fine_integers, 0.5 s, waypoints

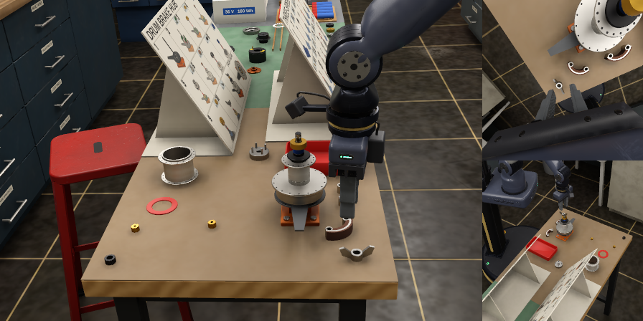R 400 -140 90, 1 -1 -100, -48 -88 0, 30. Camera 681 545 573, -16 -86 -48, -97 22 -7
40033,-14024,9008,30416,-7717,173,3006

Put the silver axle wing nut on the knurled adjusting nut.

39453,-11968,5849,31182,-3450,160,3006
